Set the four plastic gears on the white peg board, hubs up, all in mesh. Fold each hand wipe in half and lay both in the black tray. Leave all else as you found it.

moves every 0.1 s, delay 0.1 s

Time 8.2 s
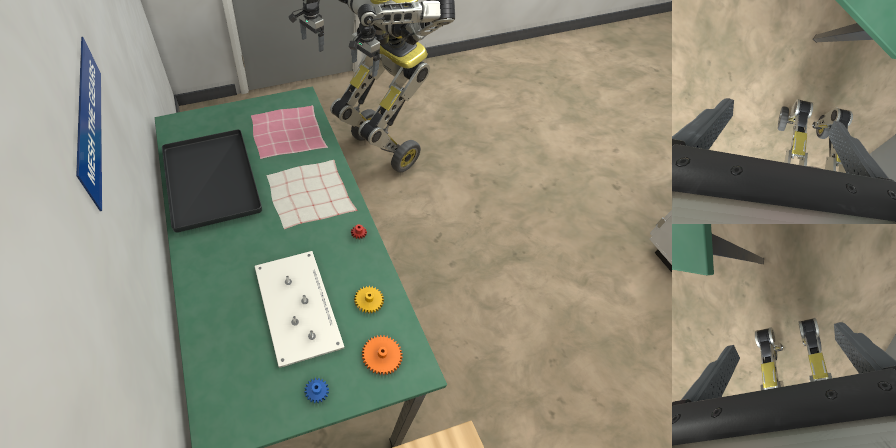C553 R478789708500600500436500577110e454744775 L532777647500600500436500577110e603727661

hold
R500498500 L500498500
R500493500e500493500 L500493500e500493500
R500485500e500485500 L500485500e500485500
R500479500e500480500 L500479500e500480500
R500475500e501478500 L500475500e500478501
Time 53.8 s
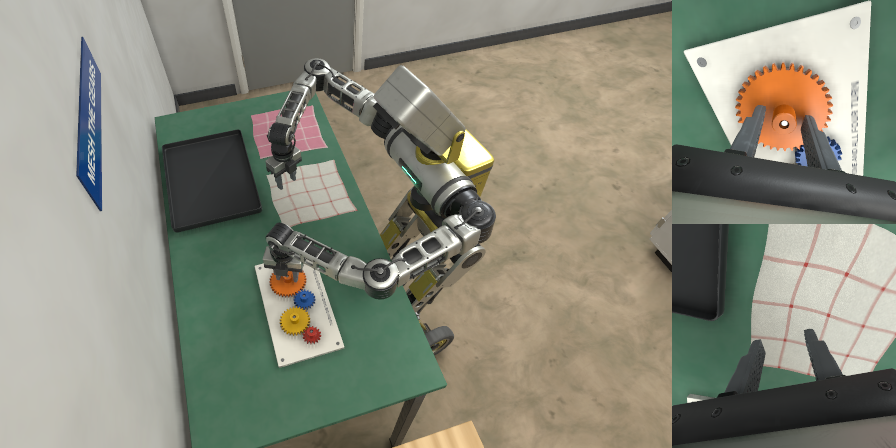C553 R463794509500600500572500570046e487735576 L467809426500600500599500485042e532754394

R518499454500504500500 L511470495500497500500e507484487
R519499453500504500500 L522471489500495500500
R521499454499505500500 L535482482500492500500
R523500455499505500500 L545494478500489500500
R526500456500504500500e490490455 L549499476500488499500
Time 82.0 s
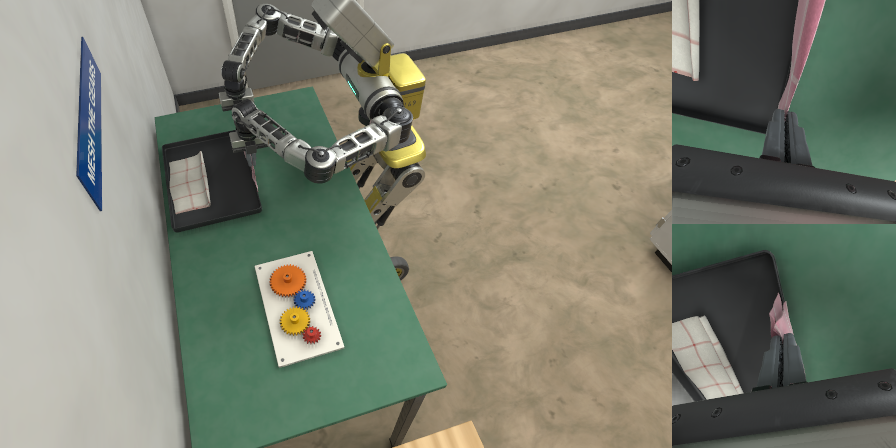C553 R416784571494600498595506531002e442723641 L432784521494600498595506531003e493740479

R474522491498500505500 L474521491498500506500
R473523492498500506500 L474522491498500506500
R473523492498500506500 L474523492498500505500e494507509
R474523493499500505500 L475523493498500505500
R476523493499500505500 L476522493499500505500
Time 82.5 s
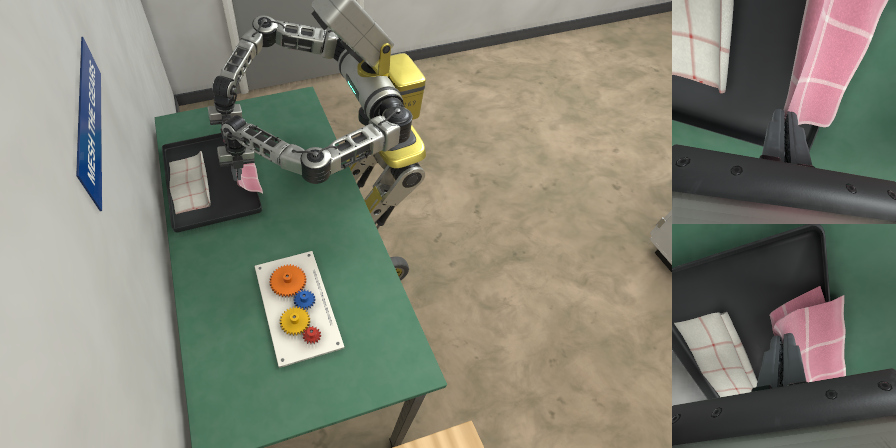C553 R402796566485599495594515530002e440730634 L418797516485599495594516530003e490745483

R478522494498500505500 L478521493499500505500
R480520495498500505500 L480520494498500505500
R481520495499500505500 L481520495498500505500
R481519494499500504500 L482519495499500504500
R483517495499500504500 L484517495499500503500
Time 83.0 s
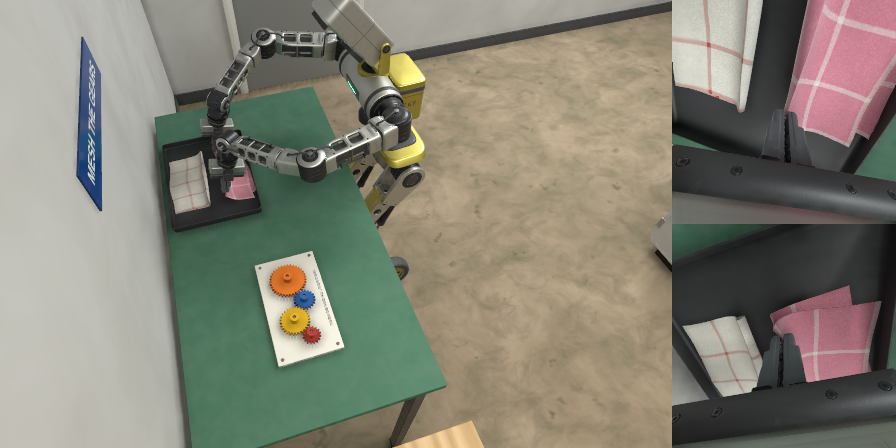C553 R391808563477597493593524530002e439738628 L407808512477597492592524530003e486751489

R487514497499500503500 L487513496499500503500
R493508498499500502500 L493508498
hold
hold
L500499500500500501500
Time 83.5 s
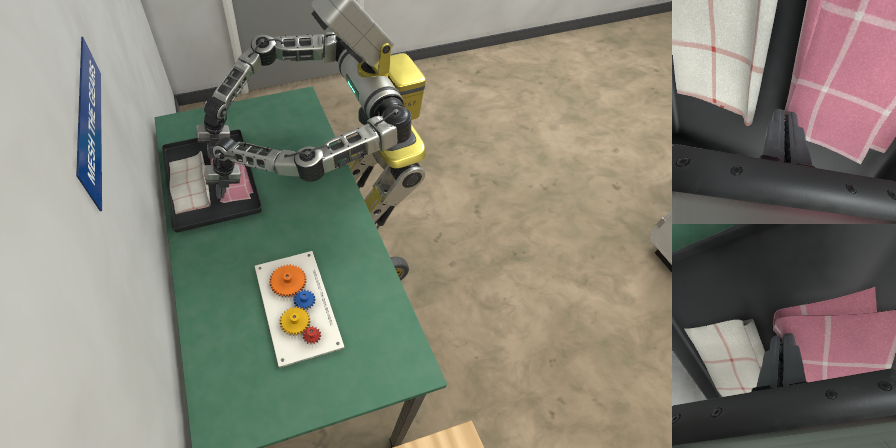C553 R386813561474596492592527529002e439742624 L402813511474596492592527529003e485754493

hold
hold
R499499500500500500520 L500500500500500500519
R498499500 L499499499
R496498498 L496498498
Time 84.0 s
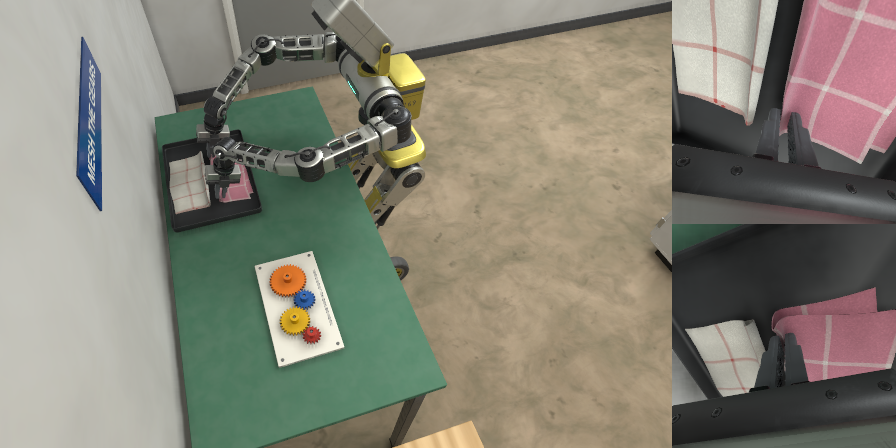C553 R386813561474596492592527529019e439742624 L402813511474596492592528529022e485754493

R493497497 L492497498
R490496497 L489496498
R489494496 L489493497
R493486497 L492485498
R498478499500500500540 L498477499500500500540
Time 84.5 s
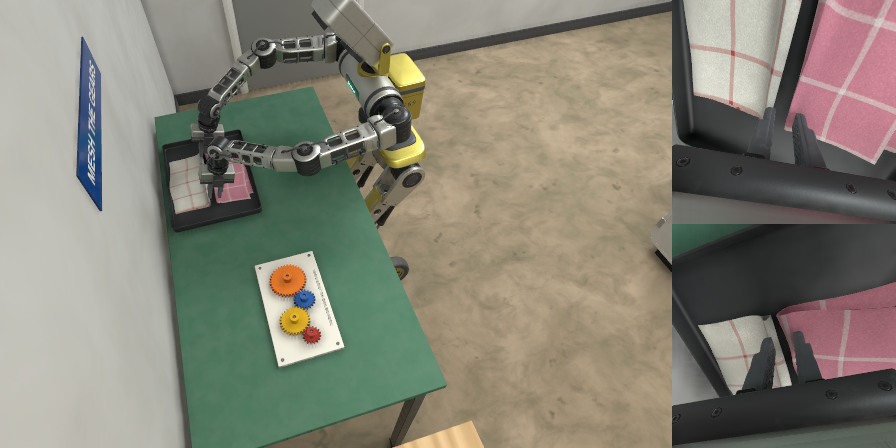C553 R381810560474596492592527529022e439743620 L397810509474596492592527529022e482753498

R504469501500500500540 L504470502500500500540
R509464503500500500533 L509464503500500499540e504479488
R516462505501500498500e502475514 L516463505501500498519
R522464508501500496500e502474514 L523464507501500496500
R526467509501500496500e502478516 L526467508501500496500
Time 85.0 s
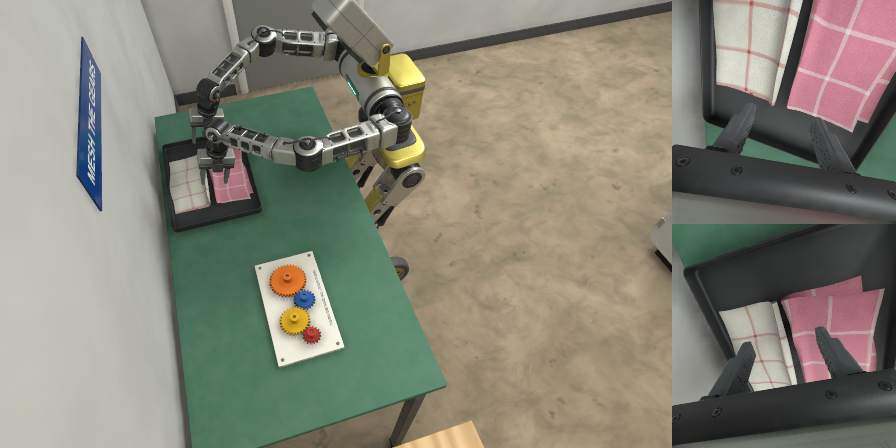C553 R386792561476597492592526530070e440733624 L402792511476597492592526529071e484743493

R526471509501500496500e503482516 L525471508501500496500
R520478506501500497500 L520478506501500497500
R513485504501500498500 L514486504501500498500
R506493502 L507494502
hold
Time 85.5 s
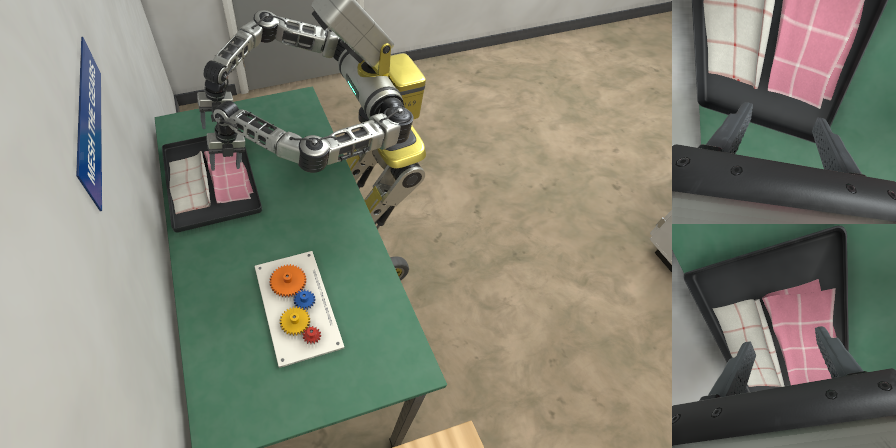C553 R397779565480598494593521530070e441724632 L413780514480598494593521529070e488737487

R500501500500500499500 L500500500500500499500
hold
hold
hold
hold
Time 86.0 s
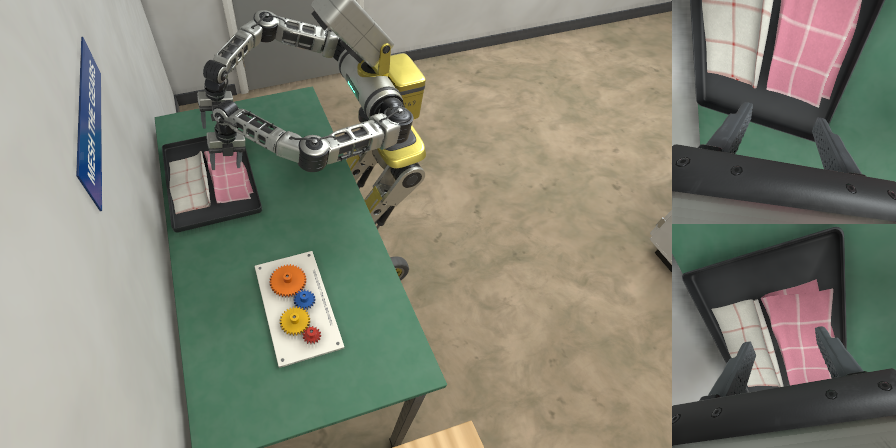C553 R397779565481598494593520530070e441724632 L413779515481598494593520530070e488736487

hold
hold
hold
hold
hold
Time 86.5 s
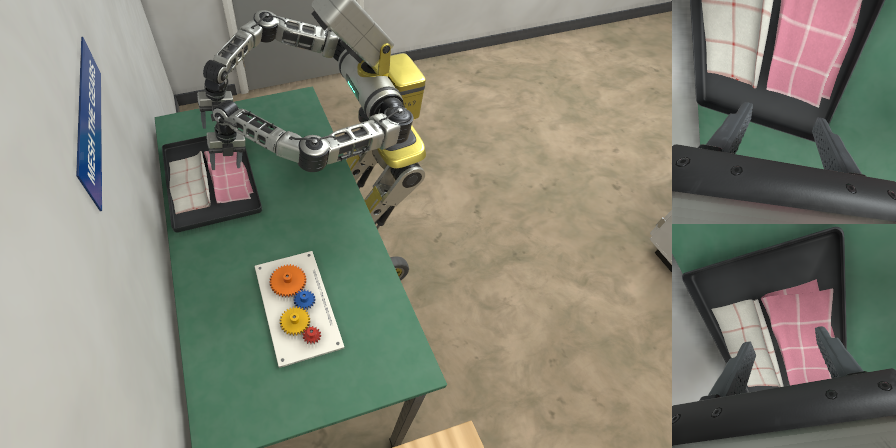C553 R397780565481598494593520530070e441724632 L413779515481598494593520530070e488736487

done
